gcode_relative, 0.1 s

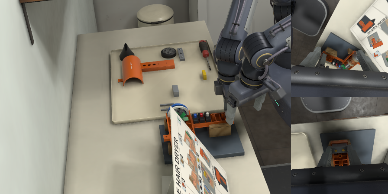R 348 103 850, 0 0 -100, 0 100 0, 37. L 344 278 977, 9 -18 -98, 88 47 0, 90. Base. Camera 617 1322 1810, -1 -81 -58, -99 7 -9

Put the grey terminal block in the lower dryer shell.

T1 G91 G1 X-0.1 Y-0.3 Z-2.2 A0.0 B0.0 C0.0 S31.9
